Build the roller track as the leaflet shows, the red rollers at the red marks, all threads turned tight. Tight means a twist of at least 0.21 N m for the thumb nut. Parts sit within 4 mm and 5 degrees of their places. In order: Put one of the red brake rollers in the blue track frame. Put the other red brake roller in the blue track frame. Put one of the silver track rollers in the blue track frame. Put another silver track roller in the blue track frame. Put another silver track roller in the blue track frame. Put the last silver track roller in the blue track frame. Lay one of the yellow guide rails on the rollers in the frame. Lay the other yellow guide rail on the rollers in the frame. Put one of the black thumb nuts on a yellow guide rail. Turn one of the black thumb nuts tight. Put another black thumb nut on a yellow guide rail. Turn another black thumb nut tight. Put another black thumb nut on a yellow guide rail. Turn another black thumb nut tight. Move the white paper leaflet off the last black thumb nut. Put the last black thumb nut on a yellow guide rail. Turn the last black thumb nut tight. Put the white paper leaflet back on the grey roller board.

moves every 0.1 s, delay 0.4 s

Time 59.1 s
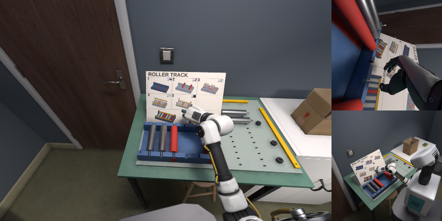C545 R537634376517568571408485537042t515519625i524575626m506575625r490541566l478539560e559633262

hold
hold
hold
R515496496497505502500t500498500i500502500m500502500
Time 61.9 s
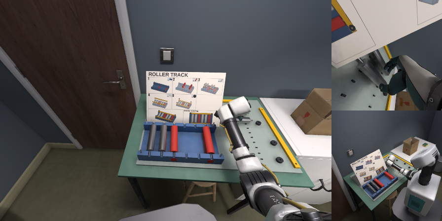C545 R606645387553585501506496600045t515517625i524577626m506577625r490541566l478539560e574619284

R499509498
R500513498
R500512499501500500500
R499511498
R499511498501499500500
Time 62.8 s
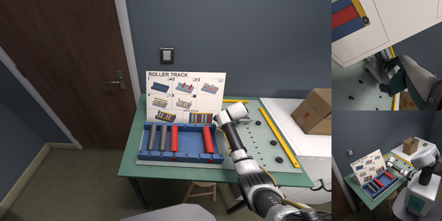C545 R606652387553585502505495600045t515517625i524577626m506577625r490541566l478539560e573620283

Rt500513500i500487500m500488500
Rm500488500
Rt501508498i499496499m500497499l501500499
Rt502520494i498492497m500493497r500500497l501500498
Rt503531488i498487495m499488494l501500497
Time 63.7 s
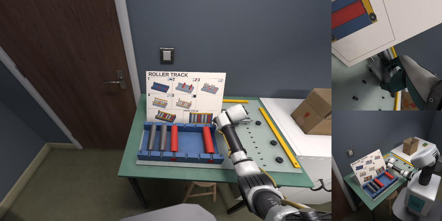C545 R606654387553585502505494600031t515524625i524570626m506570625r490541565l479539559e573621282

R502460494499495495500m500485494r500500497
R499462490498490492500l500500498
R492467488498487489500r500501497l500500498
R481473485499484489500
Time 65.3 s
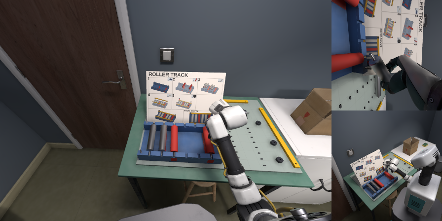C545 R569628370553576538445496583029t515526624i523570625m506570625r490542556l478541551e568630265

R467504485497480503500
R470505485497480502500
R472505484497480502500
R475505485498480501500t501530489r500501500l500501500
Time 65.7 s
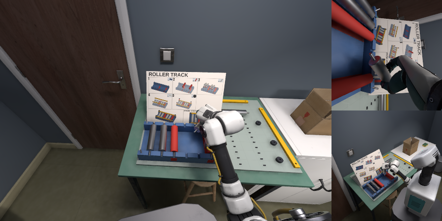C545 R551630363535581546425495566029t515526624i523570625m506570625r490542556l478541551e562632261

R477506484499480501500
R480507484499480500500
R483509484499481500500
R487514487499485500500
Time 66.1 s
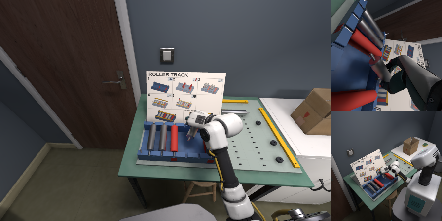C545 R538632357519584551410494542029t515526624i523570625m506570625r490542556l478541551e561633259

R492518491499490500500
R496512496500495500500
R498503499
hold
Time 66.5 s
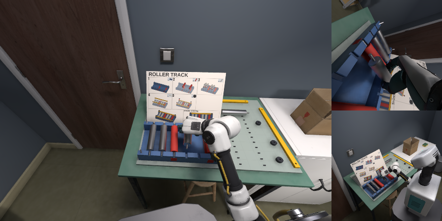C545 R529635351504584553401495516029t514526624i523570625m506571625r490543556l478542551e564632257

hold
hold
hold
hold
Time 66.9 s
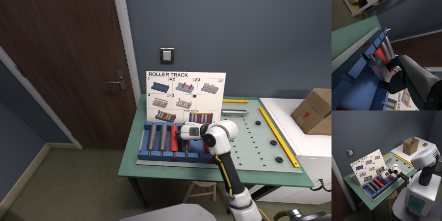C545 R527641349499584554400495506029t514526624i523570625m506571625r490543556l478542551e565633254

R499499500
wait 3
R499503500500499500500
R499507500
R499509499
R499508499
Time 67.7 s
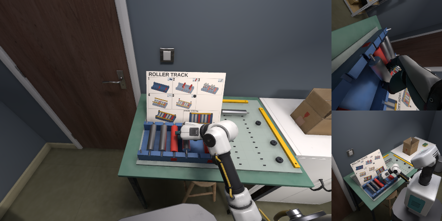C545 R527641349499585553400495506029t514526624i523570625m506571625r490543556l478542551e565633254

R499508500
R499507500
R498504500
hold
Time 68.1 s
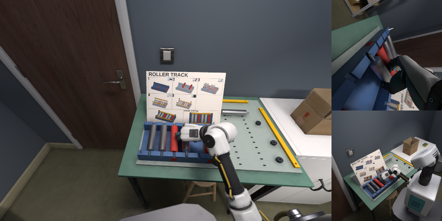C545 R527644349499585553400495506029t514526624i523570625m506571625r490543556l478542551e565633253

hold
hold
hold
R498500500t501516496i500492498m500492498
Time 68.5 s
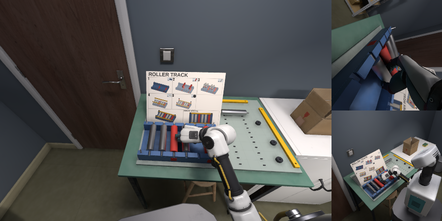C545 R527647349498584554400495506029t514526624i523569625m506570625r490543556l478542551e565633252

Rt500501500i500500501m500500501
Rt500498500i500502500m500502500
Rt500497500i499504500m500505500
Rt500497499i500505499m500506499
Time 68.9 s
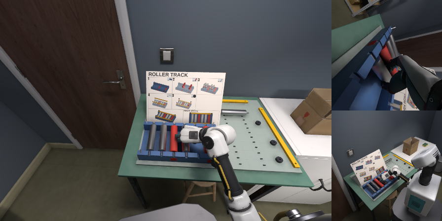C545 R527647349498584554400494506029t514526624i523569625m506570625r490543556l478542551e565633252

Ri500503500m500506500
Rt500498500m500506501
Rt500499500i500502500m500506501
R498495499i500502500m501507501
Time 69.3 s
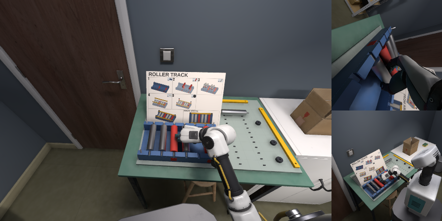C545 R527647350498584554400494506034t514522624i523572625m505570624r490543556l478542551e565633252

R498485500m501508501
R502477499500502499500
R512474498502505498500t500498500m500499500r500498502l500499502
R525479496504509497500m500496500r500497504l500499503
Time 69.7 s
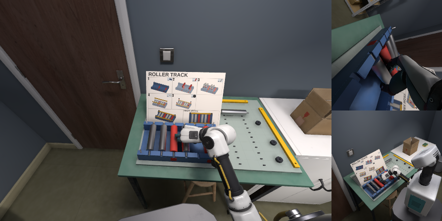C545 R527647349498584554400494506038t514520624i523574625m505572624r490543556l478542551e565633252

R538486495506513497500t501499501i501499500r500498507l501498506
R543491497508516498500l501499503
R543491500510517500500r500500504l501498504
R540491508511516502500r500500502l501499503
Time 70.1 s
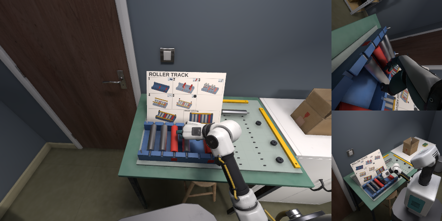C545 R530639349501584554400496509042t514520624i523575625m506579625r490543556l478542551e569632254

R537492518511515504500r500500502
R538495527510515504500r500500502l500500502
R540499533508516504500
R542501535506517504500
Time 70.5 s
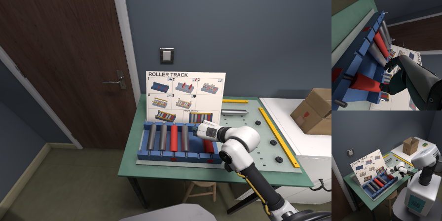C545 R549634349516577562405495532041t515519625i524574625m506575625r490540563l479539557e593620245

R543502536505518504500
R543503534504518503500
R544504533503519503500
R543505531502519503500
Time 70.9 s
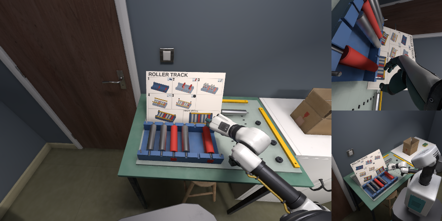C545 R566633360526570566415484550041t515519625i524574625m506575625r490540566l479539559e607607244

R542506530501520504500
R538507527500520504500
R535508526499520504500
R530509524498520505500
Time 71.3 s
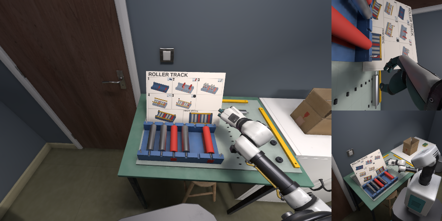C545 R585634373538569562431477569041t515519625i524574625m506575625r490540566l479539559e605609250

R526510523497520505500
R520510522496519505500
R515510523495518506500
R507509522494517507500
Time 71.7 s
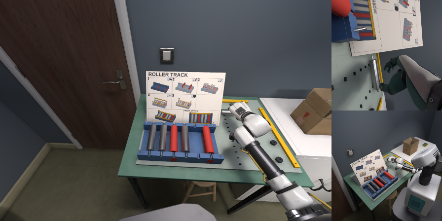C545 R599637382548571551450474583041t515519625i524574625m506575625r490540566l479539559e597615259

R500507523492517507500
R493502523490516505500
R488495524488515503500
R487496520489512501500
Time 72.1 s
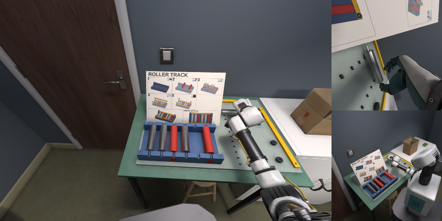C545 R610642392553579531479476595041t515519625i524574625m506575625r490540566l479539559e587618273

R491504511492507500500
R497509503496503499500
R500505499
hold
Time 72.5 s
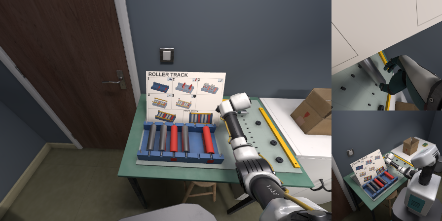C545 R608643401552585508502490599041t515519625i524574625m506575625r490540566l479539559e572614292

R499498499
hold
hold
hold
